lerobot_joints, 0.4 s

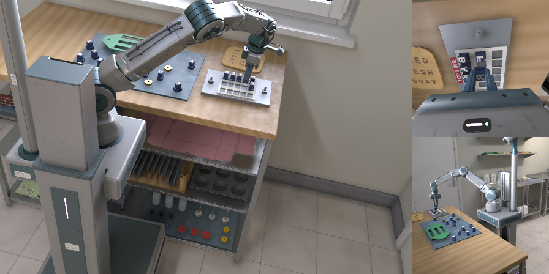R joints 67 50 35 73 -22 65 -123, 498 -439 83, 7 9 -99, -100 0 -8, 20. Torso joints 498. Base. Camera -948 -418 971, 76 5 -65, 17 -98 11
{"j1.pos": 67.1, "j2.pos": 50.3, "j3.pos": 35.5, "j4.pos": 72.8, "j5.pos": -21.9, "j6.pos": 64.9, "j7.pos": -123.2, "grip.pos": 18, "t1.pos": 498.3, "forward.pos": 0.0, "left.pos": 0.0, "turn_left.pos": 0.0}

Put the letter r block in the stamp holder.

{"j1.pos": 66.9, "j2.pos": 51.8, "j3.pos": 34.9, "j4.pos": 73.8, "j5.pos": -22.3, "j6.pos": 62.4, "j7.pos": -122.9, "grip.pos": 0, "t1.pos": 498.3, "forward.pos": 0.0, "left.pos": 0.0, "turn_left.pos": 0.0}
